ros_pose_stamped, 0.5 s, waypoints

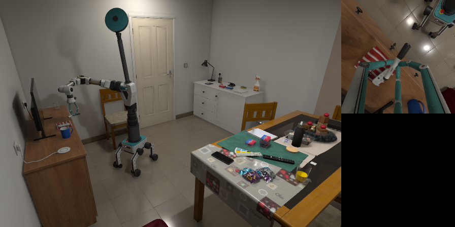R 585 -319 906, -1 1 -100, 12 99 1, 9, tips 0 -21 199, 5 3 199, -6 3 199. Base. Camera 1752 1639 1718, -79 -48 -37, -51 86 -1
pose: {position: {x: 0.5849, y: -0.3194, z: 0.9065}, orientation: {x: -0.062, y: -0.998, z: -0.003, w: 0.003}}
gripper: {position: 0.0092}
thumb: {thumb_x: 0.0000, thumb_y: -0.0208, thumb_z: 0.1993}
index: {index_x: 0.0046, index_y: 0.0033, index_z: 0.1990}
middle: {middle_x: -0.0058, middle_y: 0.0029, middle_z: 0.1988}
base: {forward: 0.0000, left: 0.0000, turn_left: 0.000}

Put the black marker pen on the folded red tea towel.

pose: {position: {x: 0.6563, y: -0.4180, z: 0.8605}, orientation: {x: -0.190, y: -0.982, z: -0.001, w: -0.001}}
gripper: {position: 0.0001}
thumb: {thumb_x: 0.0000, thumb_y: -0.0076, thumb_z: 0.1956}
index: {index_x: -0.0035, index_y: -0.0082, index_z: 0.1940}
middle: {middle_x: -0.0005, middle_y: -0.0059, middle_z: 0.1957}
base: {forward: 0.0001, left: 0.0002, turn_left: 0.000}
